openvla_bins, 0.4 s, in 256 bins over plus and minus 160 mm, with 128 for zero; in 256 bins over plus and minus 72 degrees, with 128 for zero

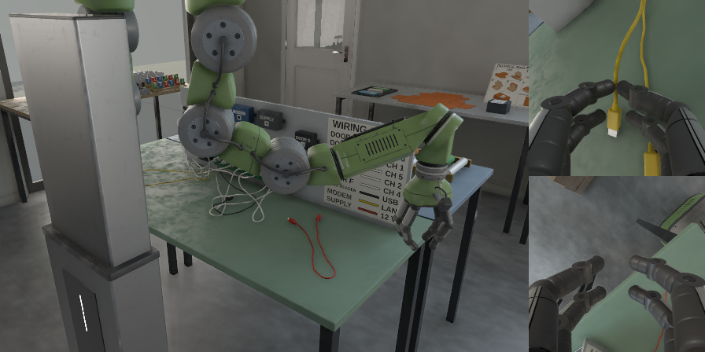R 339 138 941, 0 93 38, -100 3 -8, 24, tips 19 -20 147, 18 20 147, -18 20 147, -18 -20 147. L -495 2 1673, 55 32 77, 38 73 -57, 0, tips 18 6 145, 18 -10 146, -18 -19 147, -18 18 146. Base. Camera 665, 0 -93 -37

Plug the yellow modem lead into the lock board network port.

128 128 128 128 128 128 49 128 128 128 128 128 128 128 128 128 128 128 128 128 128 128 128 128 128 0 128 128 128 128 128 128 128 128 128 128 128 128 128 128 128
